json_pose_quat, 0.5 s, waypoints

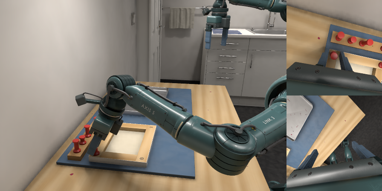R 476 -2 265, 0 0 -100, 0 -100 0, 110. L 421 662 53, 32 27 -91, 64 -77 0, 34. Base. Camera -144 966 457, 70 -61 -36, -66 -75 0
{"right": {"position": [0.476, -0.002, 0.265], "rotation": [0.000, -1.000, 0.000, 0.000], "gripper": 0.110}, "left": {"position": [0.421, 0.662, 0.053], "rotation": [0.072, -0.918, -0.332, -0.203], "gripper": 0.034}, "base": [0.000, 0.000, 0.000]}

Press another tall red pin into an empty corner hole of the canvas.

{"right": {"position": [0.476, -0.002, 0.264]}, "left": {"position": [0.432, 0.670, 0.089], "rotation": [0.070, -0.918, -0.333, -0.202]}}
